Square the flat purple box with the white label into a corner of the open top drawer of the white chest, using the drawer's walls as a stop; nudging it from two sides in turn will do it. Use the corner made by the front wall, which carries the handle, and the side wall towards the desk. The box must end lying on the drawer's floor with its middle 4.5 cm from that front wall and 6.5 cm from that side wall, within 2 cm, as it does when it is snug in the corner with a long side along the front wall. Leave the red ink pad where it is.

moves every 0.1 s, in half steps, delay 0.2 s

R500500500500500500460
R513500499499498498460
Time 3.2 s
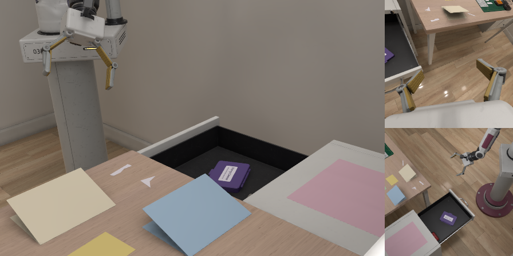C524 R428580508498573432419459459144

R536502497498496497460
R568506492497490495460
R594510490495486491460
R614514487490482487460
R623518486488478484460
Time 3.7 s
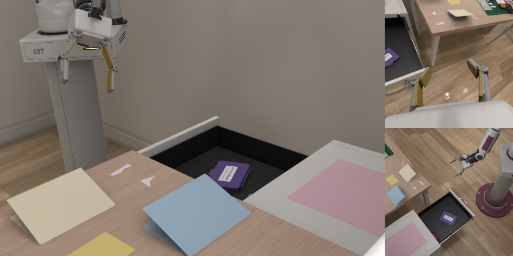C524 R438581507504572430420461455103

R625524487486476481460
R625526487488472479460
R627530486489470478460
R624534485492470479477
R622540485495470480500
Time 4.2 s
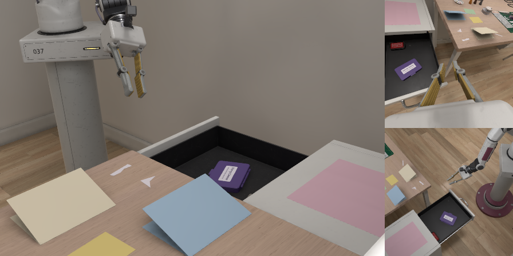C524 R467587504527562427424467444008

R619546484500470481500
R616552483503472486500
R613556485504476491500
R609562488501480495500
R603570489501482497500
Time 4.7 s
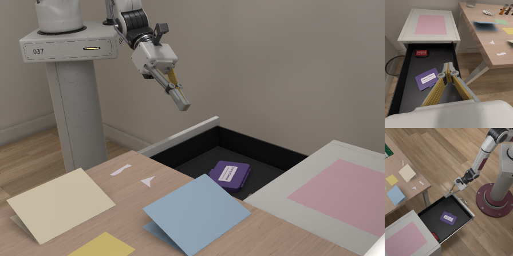C524 R495598501549558435434475429000

R596580489502486499500
R590586487503488501500
R582594488501492502500
R572600491502492503500
R557600494
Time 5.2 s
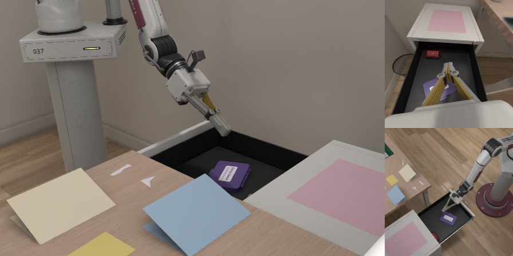C524 R518616498556558441442477422000

R545594494503496501500
R533582496503496501500
R521566496
R511542498
R503522498
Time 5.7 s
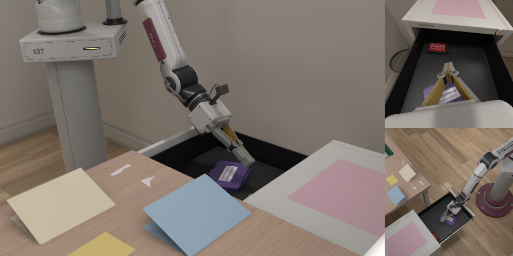C524 R528637497557560444445477419000

hold
hold
hold
R501514502
R502528503
R499538505
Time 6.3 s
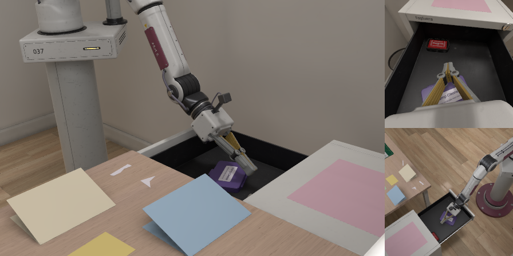C524 R529639497557560444445477419000

R496534505
R489524509501500502500
R484512512503500505500
R476502510506500506500
R470500509508502509500
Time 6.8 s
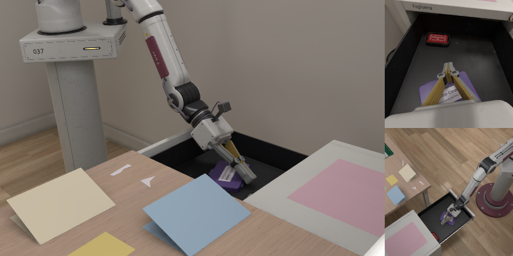C524 R528646498557561445446477419000

R465502507511502510500
R464502510512504512500
R463500508512504512500
R463500508512504512500
R462500507512502512500
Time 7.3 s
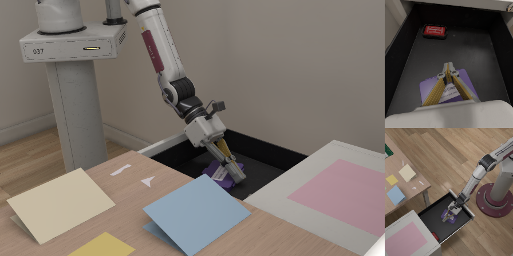C524 R520646500551569448446479419000

R463500508512502512500
R463500508512504512500
R462500507512504512500
R462500507512504512500
R462500507511502510500
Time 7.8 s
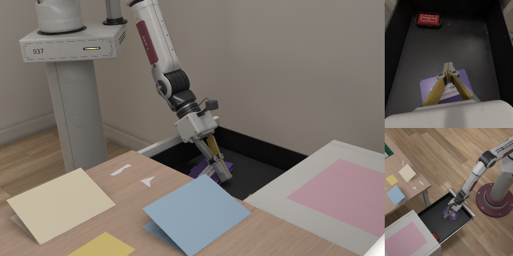C524 R511646502543578454445482418000

R465500507512504509500
R463500508513504511500
R463500508513504511500
R462502507512504512500
R462502499510504508500
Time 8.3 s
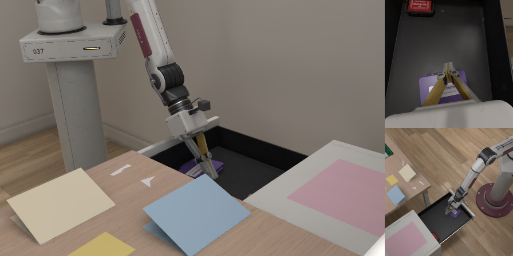C524 R503646504535585461444485418000

R465500493507506508500
R467500485505506504500
R474500483
R488490488
R506476499501498502500
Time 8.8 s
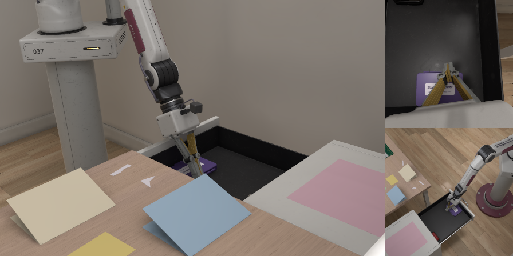C524 R495646503529589465442487420000

R519466519505496504500
R525468541506492506500
R525480564509490506500
R519494577510490508500
R517502583509490506500
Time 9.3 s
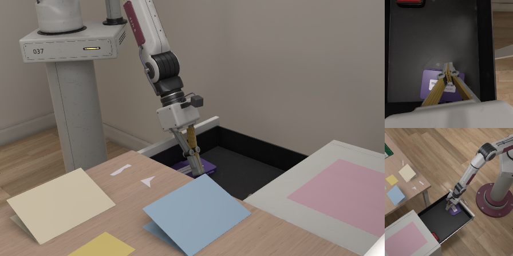C524 R497641507527591468445488417000

R514504578506488506500
R513504564502490503500
R512504547501492502500
R509504527
R505502511
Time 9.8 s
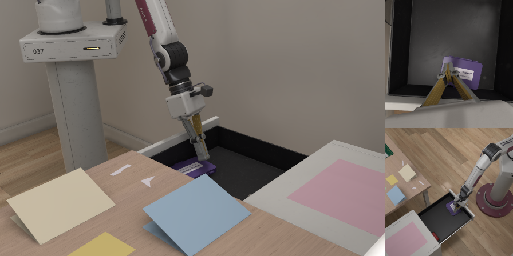C524 R500641523526593475452489413000

hold
R501500502
hold
hold
R514502508499498498500
R525504515498494497500
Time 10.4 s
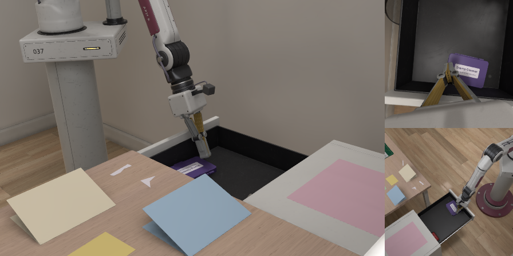C524 R501641526526593475453489412000

R534510521495494496500
R532516518494494494500
R522522513494496494500
R508524505495498496500
R494516494498502497500
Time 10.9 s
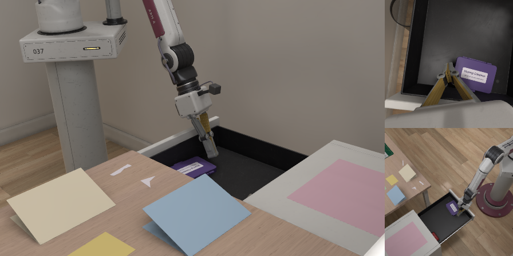C524 R507644529530591473457488411000

R483510487500504500500
R469502479505506504500
R459502475508508509500
R455500469507510508500
R454500467506510506500
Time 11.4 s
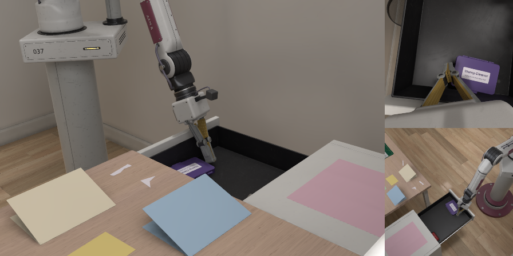C524 R503646526528592474454489412000

R462500472502508503500
R470500474501506502500
R480500482501504502500
R483500484500504500500
R489500490
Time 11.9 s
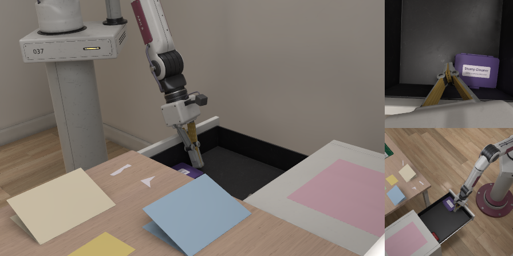C524 R495646520524594474449490415000

R494500494500502500500
hold
hold
hold
R502486499500498500500
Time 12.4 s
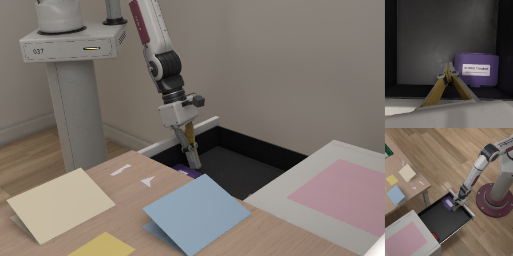C524 R494646519524594474448490415000

R508470502
R515440505496496498500
R514420508492496495540
R509410506486498488540
R502416508479500480540
R498426508474500476540
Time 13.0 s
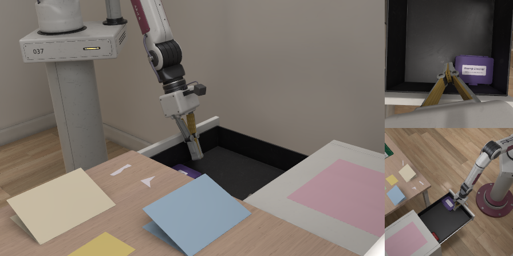C524 R496635520527592472449489414000

R496434509472498473540
R494440509472498473540
R490442511472500473540
R488438514473500474540
R483434518473500474540
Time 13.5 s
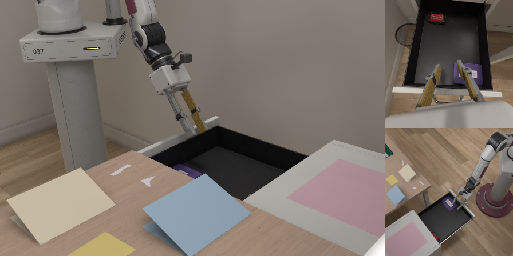C524 R495618522544577454447482417053

R473430528477500477540
R463430536482502483540
R462448537489502490529
R468470531
R479490520
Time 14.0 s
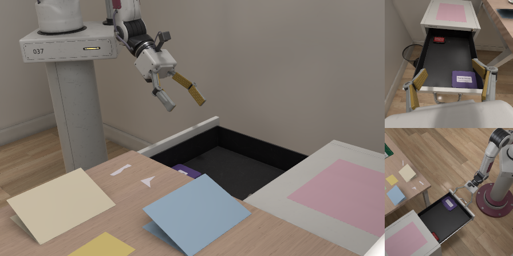C524 R489602529556559442443477421144

hold
hold
hold
hold
hold
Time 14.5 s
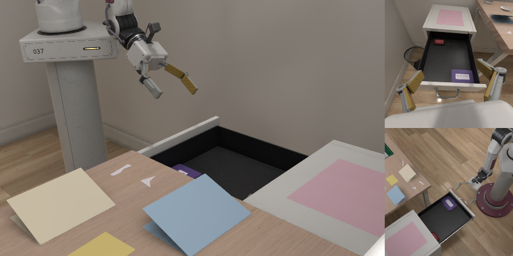C524 R486600532557557441442476422144

hold
hold
hold
hold
hold
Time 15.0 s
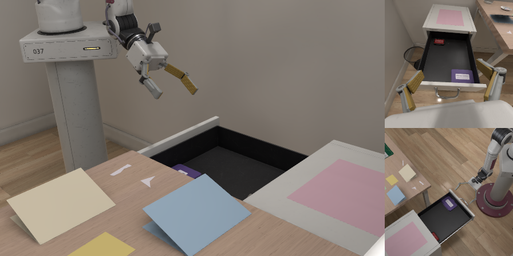C524 R486600532556558441442476422144

hold
hold
hold
hold
hold
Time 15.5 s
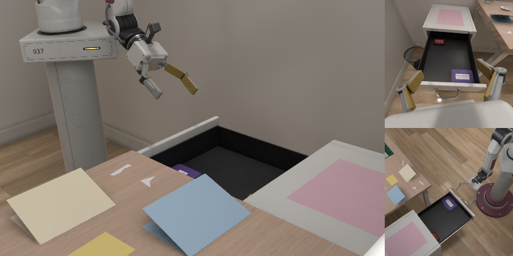C524 R486600532556558441442476422144

done
